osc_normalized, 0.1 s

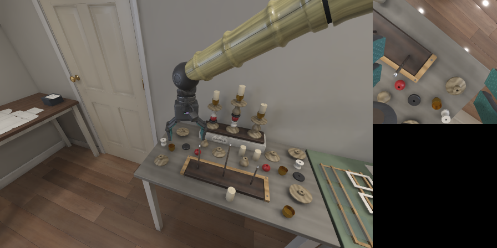R 575 123 313, -9 -3 -100, -25 97 0, 112. Base. Camera 136 19 695, 79 19 -58, 23 -97 0

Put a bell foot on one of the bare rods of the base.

[0.143, -0.079, -0.054, -0.033, 0.067, 0.198, -0.61, -0.002, 0.000, 0.000]
